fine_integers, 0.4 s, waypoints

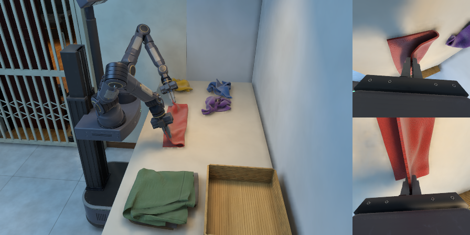R 394 -217 62, 36 -7 -93, 93 7 36, 3. L 372 181 59, 37 -61 -70, 90 7 42, 4. Base. Camera 589 -1512 973, -10 85 -52, 99 11 -1
39389,-21669,6194,19282,20433,2871,347,37188,18098,5937,17293,15912,-1919,434,0,0,0

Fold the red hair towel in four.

38119,-21853,3166,18725,19772,3819,0,35675,17953,2937,17078,15057,-871,149,-1,12,-1
